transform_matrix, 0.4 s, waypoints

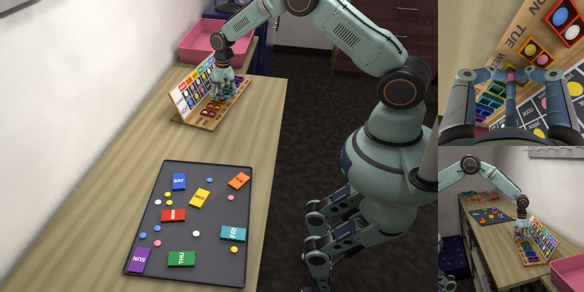R 546 -218 35, 1 0 -100, 100 -8 1, 12, tips 0 -15 132, 12 6 132, -12 7 132. Base. Camera 305 907 741, 17 -75 -64, -98 -22 0
matrix: 0.078 0.997 0.009 0.546 0.997 -0.078 0.001 -0.218 0.001 0.009 -1.000 0.035; gripper: 0.012; thumb: 0.000 -0.015 0.132; index: 0.012 0.006 0.132; middle: -0.012 0.007 0.132
base: 0.000 0.000 0.000

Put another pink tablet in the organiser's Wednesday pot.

matrix: 0.078 0.996 0.034 0.546 0.997 -0.078 -0.009 -0.217 -0.007 0.035 -0.999 0.031; gripper: 0.000; thumb: 0.000 -0.012 0.130; index: 0.009 0.004 0.130; middle: -0.010 0.004 0.130
